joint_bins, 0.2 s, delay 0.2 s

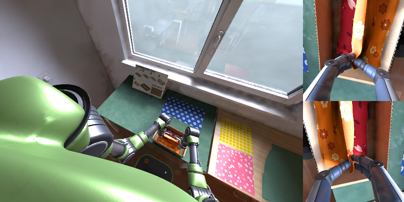R joints -17 -5 89 14 -111 19, 381 -102 77, 18 8 -98, 98 -5 17, 0, tips 0 -12 143, 12 2 145, -12 4 144. L joints -22 -1 85 14 -111 19, 390 66 77, 17 -9 -98, -98 5 -17, 0, tips 0 9 143, 12 -2 147, -12 -9 142. Torso joints 775. Base. Camera 97 32 1010, 50 25 -83, 45 -89 0

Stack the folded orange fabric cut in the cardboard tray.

131 139 107 126 137 122 0 128 128 128 128 128 128 128 128 128 131 138 108 126 136 123 0 128 128 128 128 128 128 128 128 128 128 128 128 128
